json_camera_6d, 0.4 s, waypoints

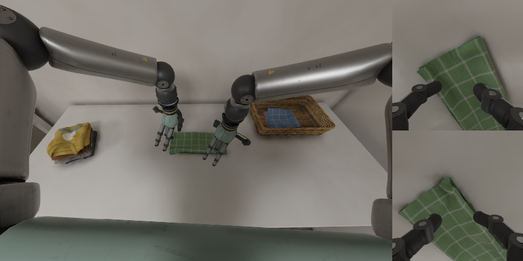R 112 63 622, -6 56 82, -57 66 -49, 39, tips 0 -29 145, 23 102 129, 0 28 147, -23 103 129. L -100 11 663, 1 62 79, 55 -66 51, 39, tips 0 29 145, 23 -102 129, 0 -28 147, -23 -103 129. Base. Camera 613, 0 -61 -79
{"right": {"position": [0.112, 0.063, 0.622], "rotation": [0.823, 0.496, -0.279, -0.565, 0.661, -0.493], "gripper": 0.039, "thumb": [0.000, -0.029, 0.145], "index": [0.023, 0.102, 0.129], "middle": [0.000, 0.028, 0.147], "ring": [-0.023, 0.103, 0.129]}, "left": {"position": [-0.100, 0.011, 0.663], "rotation": [-0.837, -0.423, 0.348, 0.548, -0.663, 0.511], "gripper": 0.039, "thumb": [0.000, 0.029, 0.145], "index": [0.023, -0.102, 0.129], "middle": [0.000, -0.028, 0.147], "ring": [-0.023, -0.103, 0.129]}, "base": [0.000, 0.000, 0.000]}

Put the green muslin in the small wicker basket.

{"right": {"position": [0.096, 0.062, 0.614], "rotation": [0.627, 0.679, -0.382, -0.776, 0.499, -0.386], "gripper": 0.042, "thumb": [0.000, -0.031, 0.145], "index": [0.023, 0.103, 0.130], "middle": [0.000, 0.030, 0.147], "ring": [-0.023, 0.103, 0.129]}, "left": {"position": [-0.085, -0.008, 0.671], "rotation": [-0.652, -0.580, 0.488, 0.758, -0.515, 0.401], "gripper": 0.041, "thumb": [0.000, 0.028, 0.145], "index": [0.023, -0.102, 0.130], "middle": [0.000, -0.028, 0.147], "ring": [-0.023, -0.102, 0.130]}, "base": [0.000, 0.000, 0.000]}
